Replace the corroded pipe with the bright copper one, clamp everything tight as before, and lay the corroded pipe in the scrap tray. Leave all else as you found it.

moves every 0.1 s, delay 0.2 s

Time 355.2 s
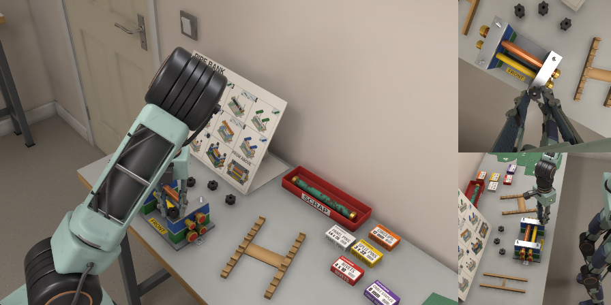C539 R468713457500600500600500494029e487588392

R500501500500556500500
R500501500500557500500
R500501500499557500500
R500501500499557500500
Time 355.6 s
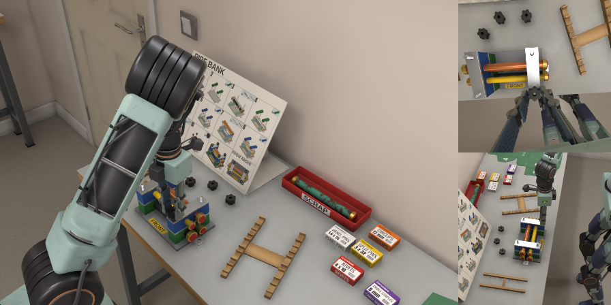C539 R468713457500600500573500432029e480584393

R500501500499557500500
R500501500499557499500
R500501500499557499500
R500501500499558500500
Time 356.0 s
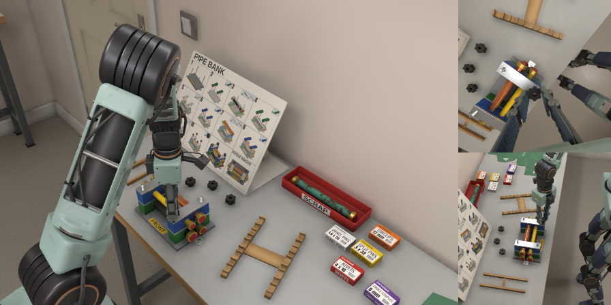C539 R468713457500600500495500400029e471580396

R500501500499558500500
R500501500499557500500
R500501500499557500500
R500501500499556500500
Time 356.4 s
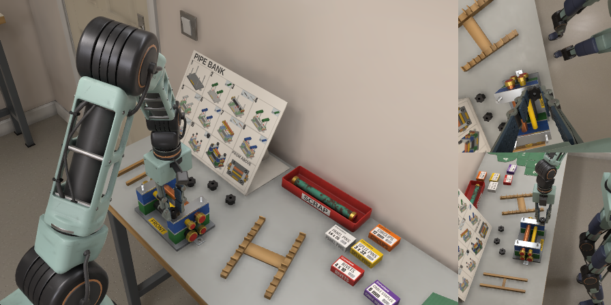C539 R468713457500600501420500440029e463578398

R500500500499556500500
R500500500499558500500
R500500500499558500500
R500500500500557500500
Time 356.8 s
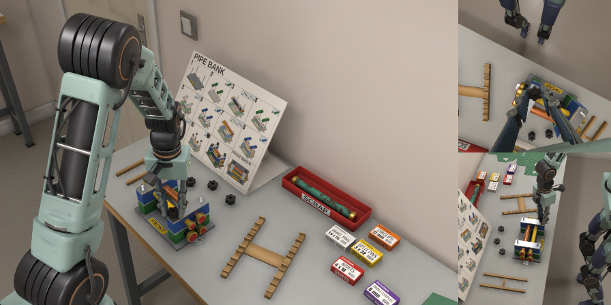C539 R468713457500600500402500522029e457577400

R500500499500557500500
R500500500499557500500
R500500500499557500500e491501503
R500500500500557500500
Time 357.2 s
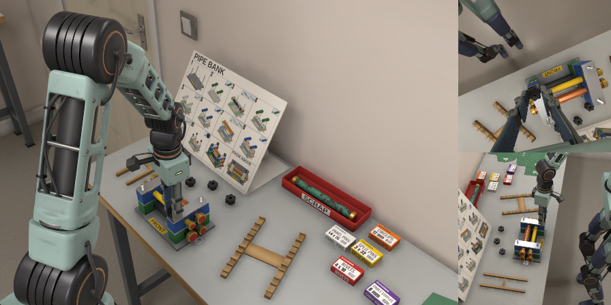C539 R468713457500600500445500583029e451577402

R500500500499557499500
R500500500499557499500
R500500500499557500500
R500500500499556500500
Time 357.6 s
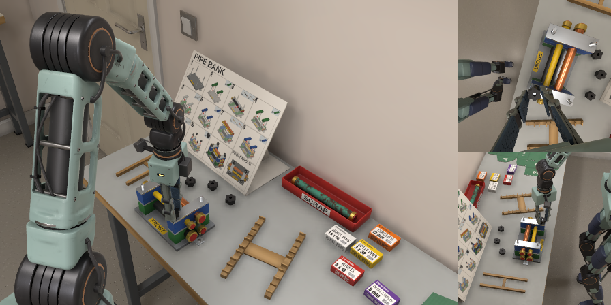C539 R468713457500600500539500592029e447577403

R500500500499557500500
R500500500499558500500
R500500500499557500500
R500500500499553500500
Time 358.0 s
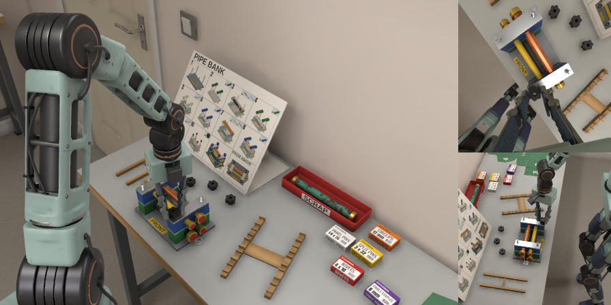C539 R468713457500600500592500540029e441578405

R500500500500532500500
R500500500500511500500
R500500500500502500500
hold
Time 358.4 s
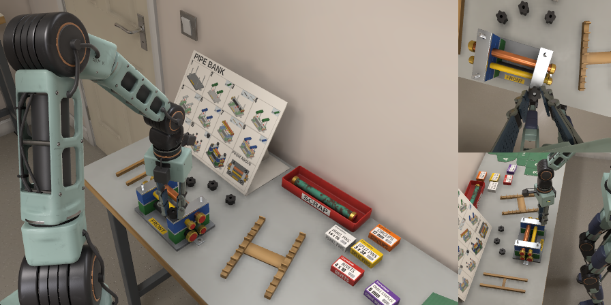C539 R468713457500600500595500470029e436578407

hold
R500500500500498500510
R500500500500492500509
R500500500500473500500
R500500500500453500500
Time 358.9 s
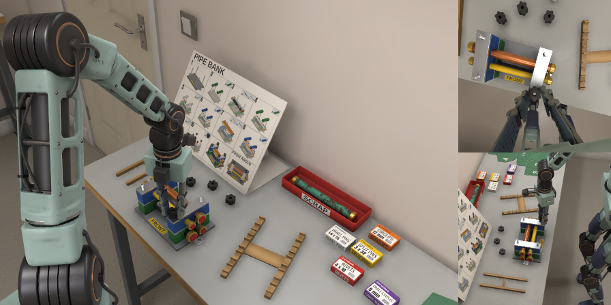C539 R468713457500600500595500469029e436578407

R500500500500444500500
R500500500500444500500
R500500500500442501500
R500500500500443501500
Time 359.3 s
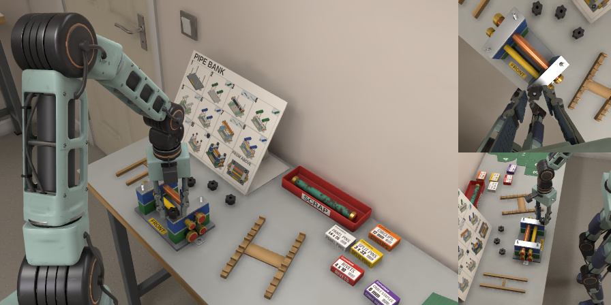C539 R468713457500600500596500529038e440578405

R500500500501443501500
R500500500501443501500
R500500500500442500500
R500500500500443500500
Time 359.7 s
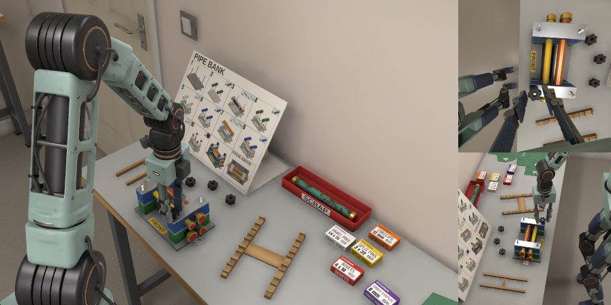C539 R467713457500600500540500592038e446577403

R500500500500443500500
R500500500500443501500
R500500500500442501500
R500501500500443500500
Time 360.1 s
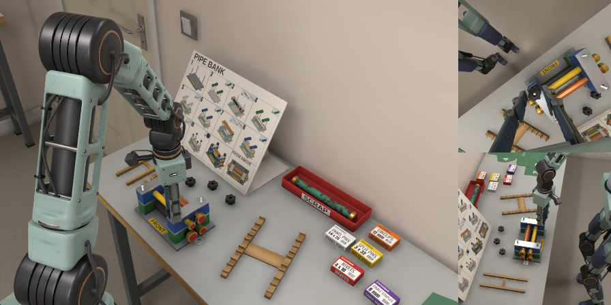C539 R468713457500600500455500590038e451577402

R500501500500443500500
R500500500500443501500e517501495
R500499500500443501500
R500500500501443500500
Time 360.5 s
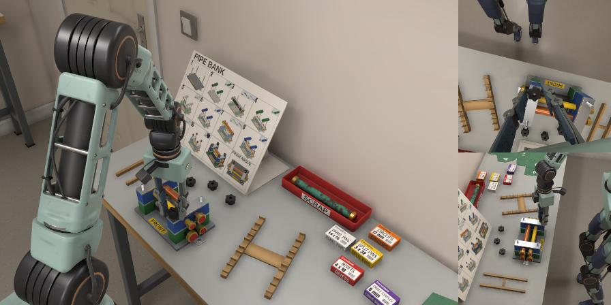C539 R467713457500600500406500533038e456578400

R500501500501443500500
R500500500500443501500
R500500500500443501500
R500500500500443500500
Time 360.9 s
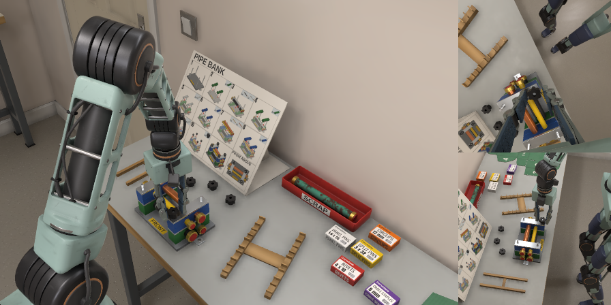C539 R467713457500600500419501441038e463578398

R500500499500443500500
R500500500501443500500
R500500500501442500500
R500500500500443500500
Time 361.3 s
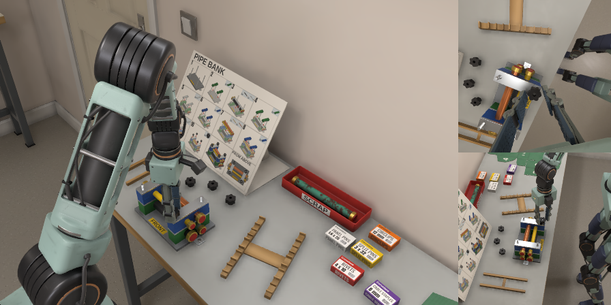C539 R468713457500600500493500400038e470580396

R500500500500444500500
R500501500500444500500
R500501500500443500500
R500500500500448501500e525514494
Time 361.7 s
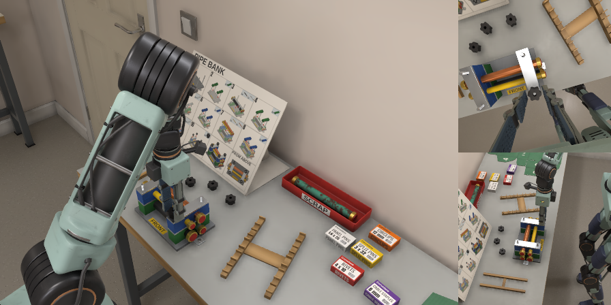C539 R468713457500600500572500431038e479583394

R500500500500467501500
R501500500500488500500
hold
hold
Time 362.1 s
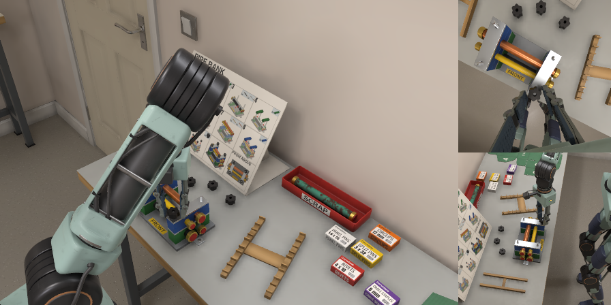C539 R468714457500600500600500495038e488588392

R500500500500503500483
R499500500500508500500
R499500500500527500500
R500500500500546500500
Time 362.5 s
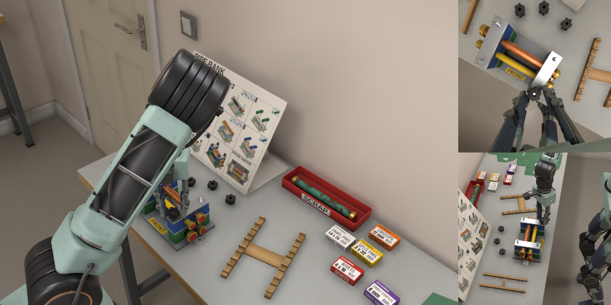C539 R468714457500600500600500495037e488588392

R500500500500555500500
R500500500500557500500
R500500500500558500500
R500500500499558500500
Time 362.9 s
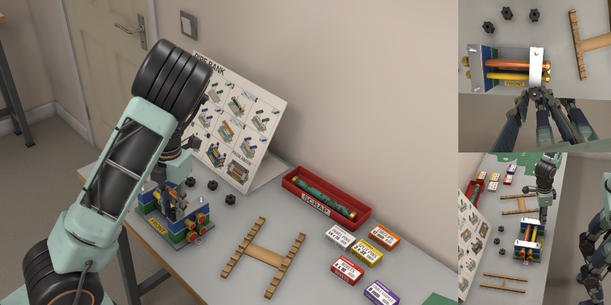C539 R468713457500600500581500441030e481584393

R500500500499557500500
R500500500499557499500
R500500500499557499500
R500500500499558500500
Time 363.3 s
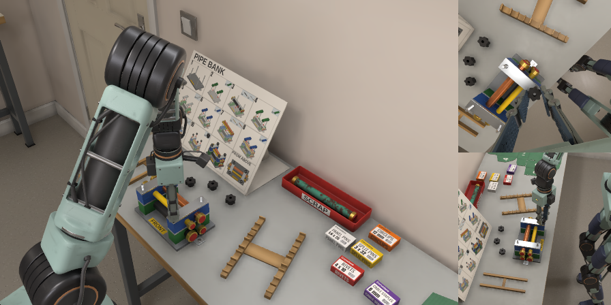C539 R468713457499600500506500400030e472581396

R500500500499557500500
R500500500499557500500
R500500500499558500500
R500500500499558500500
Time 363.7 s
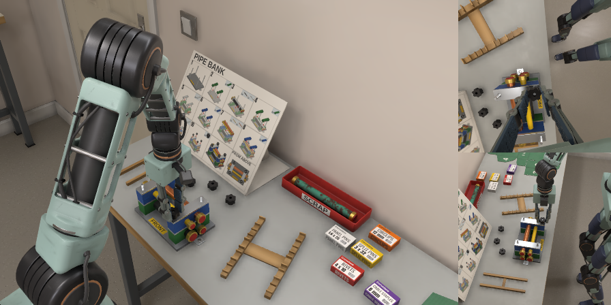C539 R468713457500600501435501424029e464578398

R500500500499557500500
R500500500499557500500
R500500500500557500500
R500500500500557500500
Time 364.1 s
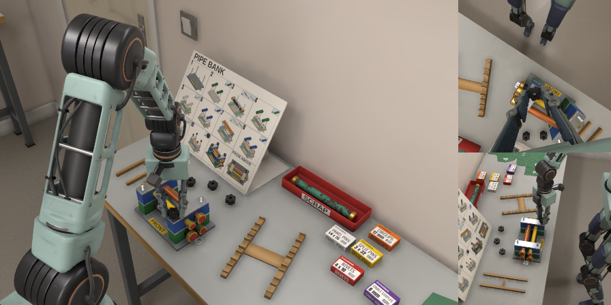C539 R468713457500600500400500501030e457577400

R500500500500557500500
R500500500500557500500
R500500500500557500500
R500500500499557500500
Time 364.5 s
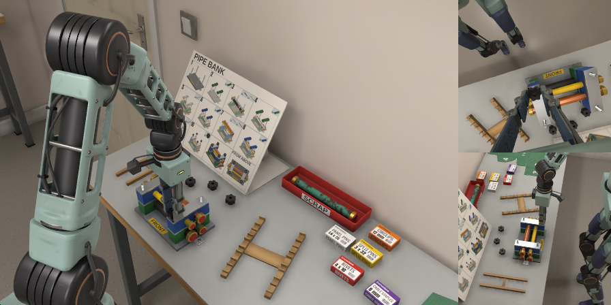C539 R468713457500600500445500583029e452577402

R500500500499558500500
R500500500499557499500
R500500500499556499500
R500500500499556500500
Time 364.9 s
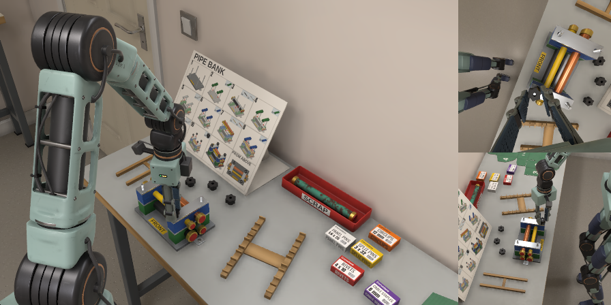C539 R468713457499600501529500596029e446577403

R500500500499557500500e490502504
R500500500499557500500
R500500500499557500500
R500500500500553500500
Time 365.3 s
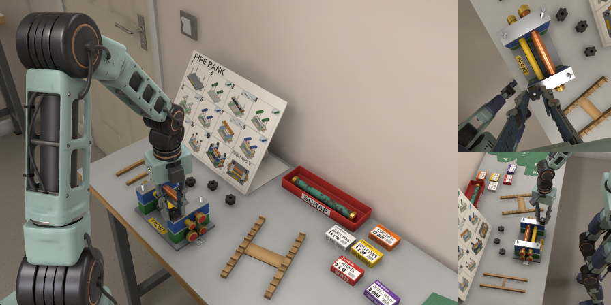C539 R468713457500600500592500540030e441578405

R500499500500533500500
R500499500500511500500
hold
hold
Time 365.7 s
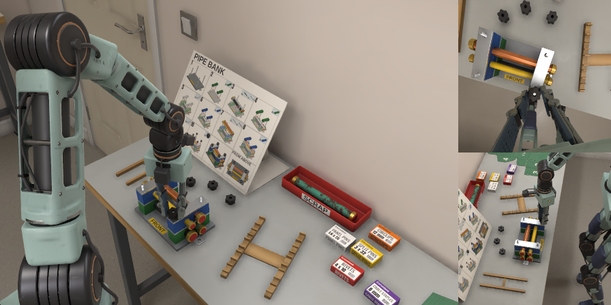C539 R468713457500600500596500471029e436579407

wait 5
R500498500500498500510
R500498500500493500508
R500499500500474500500
R499500500500454500500
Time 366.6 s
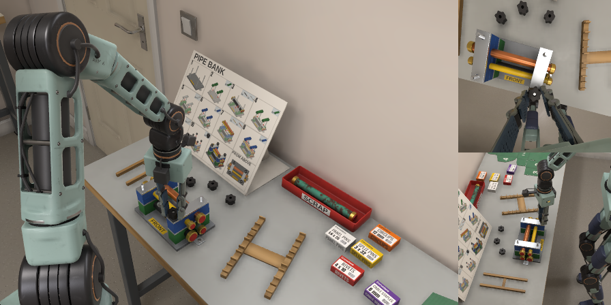C539 R468713457500600500595500470030e436578407

R500500500500444500500
R500500500500443500500
R500501500500443501500
R500500500500443501500
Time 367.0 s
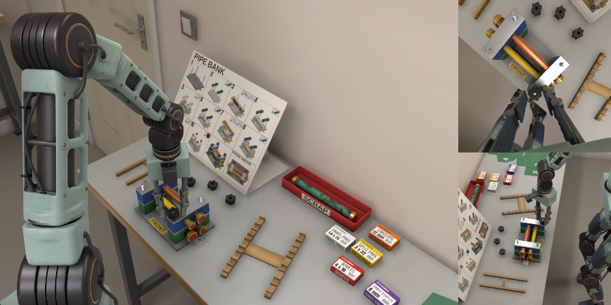C539 R467713457500600500596500528038e440578405

R500500500500444500500
R500500500500444500500
R500500499500444501500
R500500500500443501500
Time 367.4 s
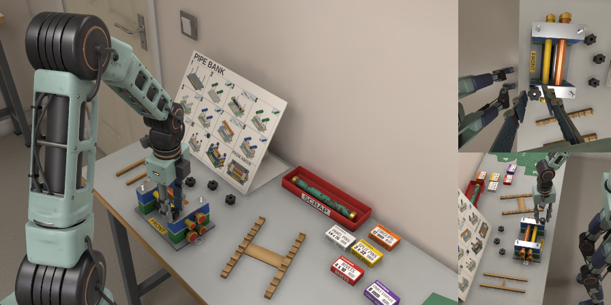C539 R467713457500600500540500592038e445577404

R500500500500443501500
R500500500500444500500
R500500500500444500500
R500500500500443501500
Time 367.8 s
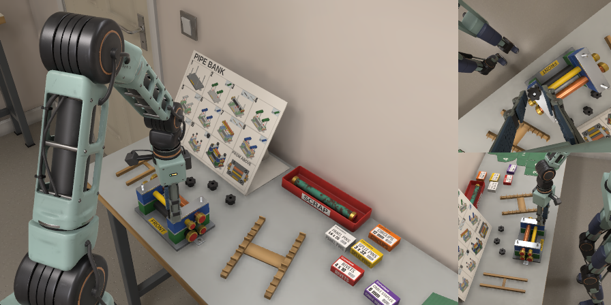C539 R467713457500600500456500590038e451577402

R500501500500443501500
R500501500501443501500
R500500500501443500500
R500499500500444500500
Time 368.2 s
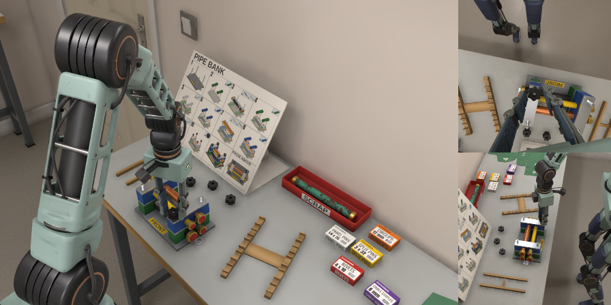C539 R468713457500600500404500526038e456578400

R500500500500443500500
R500500500500444500500e519504495
R500500499500443500500
R500500500500443501500
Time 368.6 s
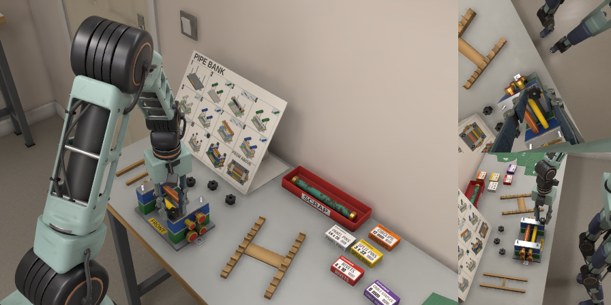C539 R468713457500600500417500444038e462578398

R500501500500443501500
R500500500501443500500
R500500500500444500500
R500500500500444500500
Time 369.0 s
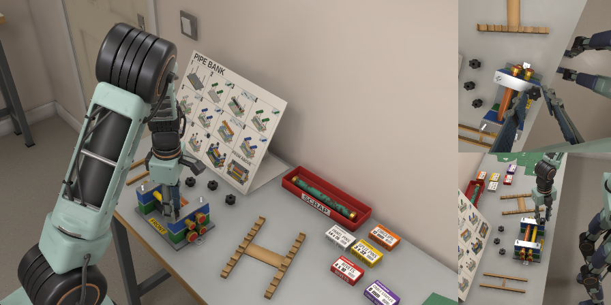C539 R468713457500600500490500401038e471580396

R500501500500444501500
R500500500500447501500
R500500500501467500500
hold
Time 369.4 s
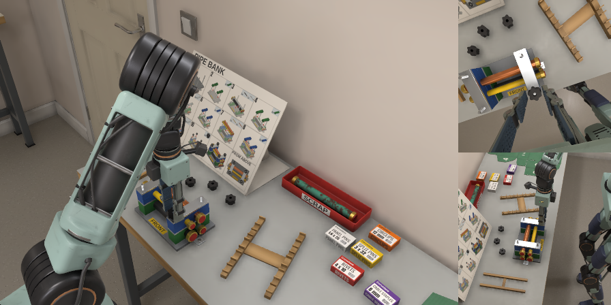C539 R467714457500600500568500427038e479584394

R500500500500499500500
hold
R500500500
hold
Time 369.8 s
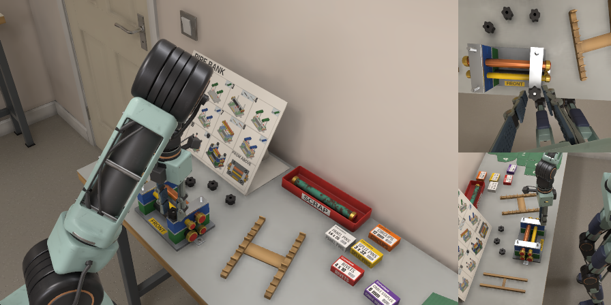C539 R467714457500600500587500450038e482585393

hold
hold
R500501500
hold
hold
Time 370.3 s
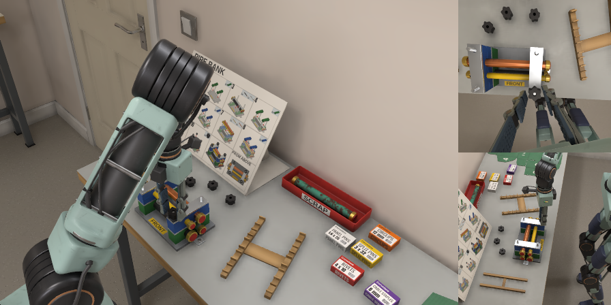C539 R467714457500600500586500450038e482585393

hold
R499500500500502500483
R500500500500507500500
R500500500500526500500
R500500500500546500500
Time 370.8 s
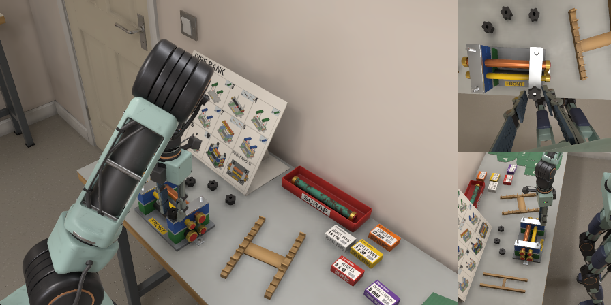C539 R467714457500600500586500449035e482585393

R500500500500555500500
R500500500499556500500
R500500500499556500500
R500500500499556499500
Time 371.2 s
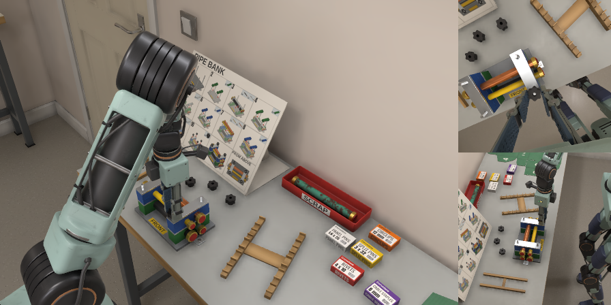C539 R467714457500600500543500410029e476582395

R500500500499555499500
R500500500499556500500
R500500499499557500500
R500500499499556500500
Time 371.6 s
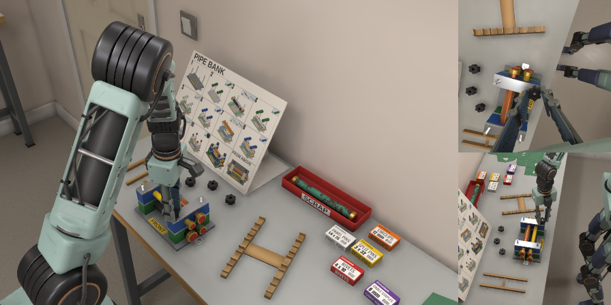C539 R467714457500600501461501408029e468579397

R500500499499556500500
R499500499499556500500
R499500499499556500500
R499500499499556501500
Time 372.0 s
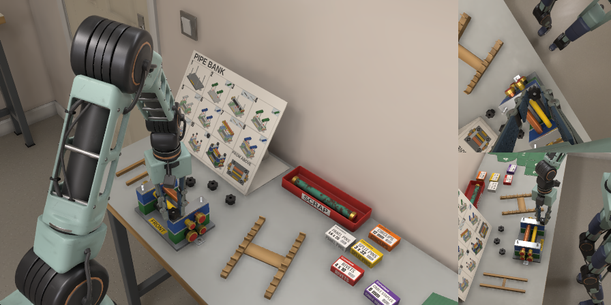C539 R468714457500600501405501470029e461578399

R499500499499556501500
R499500499499556500500
R499500499499556500500
R499500499499556500500
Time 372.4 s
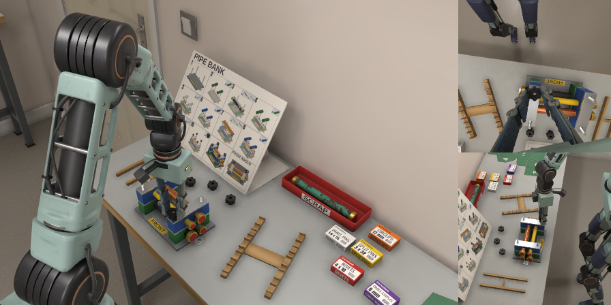C539 R468714457500600500415500552029e455577401

R499500499499557500500
R498500499499555500500
R498500500499555500500
R498500500499556500500
